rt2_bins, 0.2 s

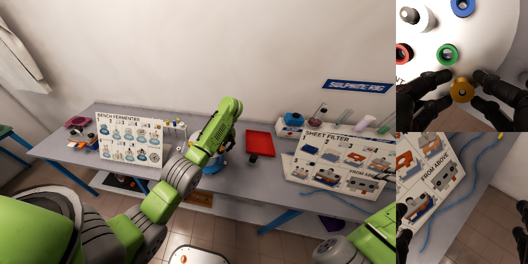R 425 -613 1119, 33 -47 -82, -82 -57 0, 126, tips 18 -74 147, 18 74 147, -18 74 147, -18 -74 147. L 574 -14 1008, 0 0 -100, 59 -81 0, 23, tips 19 20 147, 18 -19 146, -18 -20 147, -18 19 146. Base. Camera 113 15 1569, 69 15 -70, 21 -98 0

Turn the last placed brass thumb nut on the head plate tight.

0 128 128 128 128 128 128 0 128 128 128 128 128 128 128 128 128 128 128 128 128 128 128 128 128 215 207 128 128 128 128 128 128 128 128 128 128 128 128 128 128 128
